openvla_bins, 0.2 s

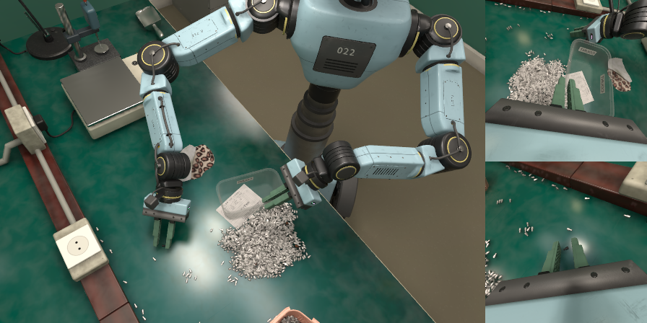R -211 213 959, -17 97 19, -98 -18 5, 22. L 66 103 913, -75 50 43, -32 -84 43, 7. Camera 957, 6 -53 -85

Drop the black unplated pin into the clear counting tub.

128 130 129 128 128 128 51 128 128 128 128 128 128 0
